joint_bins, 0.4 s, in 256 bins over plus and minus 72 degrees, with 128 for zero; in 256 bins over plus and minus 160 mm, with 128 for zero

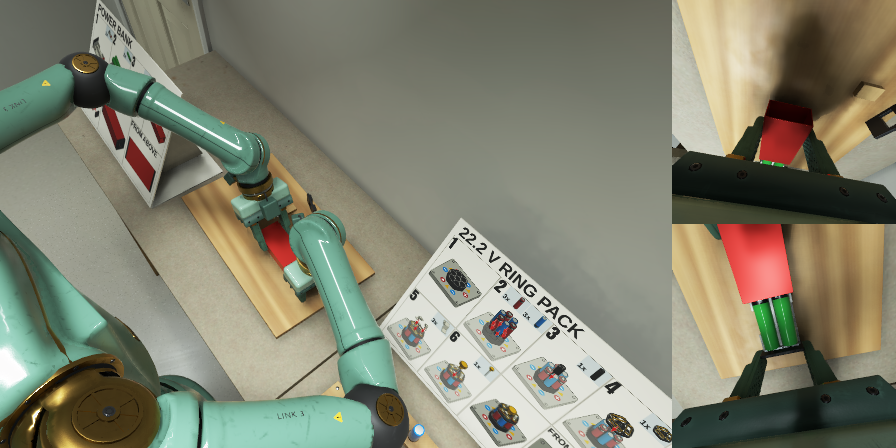R joints 63 40 -72 105 100 -106 17, 446 -169 42, 2 7 -100, 97 -22 0, 50. L joints 93 12 -113 79 124 -58 150, 479 -30 46, -9 -36 -93, 97 -24 0, 50. Torso joints 355. Base. Camera 140 -449 878, 45 34 -83, 64 -76 3

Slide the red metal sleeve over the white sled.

127 128 128 128 127 129 127 81 127 115 126 120 129 130 132 81 129 128 128 128
